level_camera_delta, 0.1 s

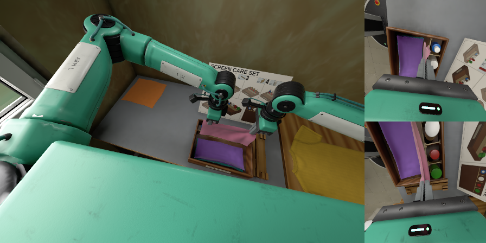R 309 473 251, -1 100 -1, 27 1 96, 2. L 128 474 300, 0 100 -1, 27 1 96, 2. Base. Head 12 57. Camera 656, 0 84 54, 100 0 0

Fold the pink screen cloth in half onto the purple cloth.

R501517501500500500499 L500517502500500500499 B500500500 E500500
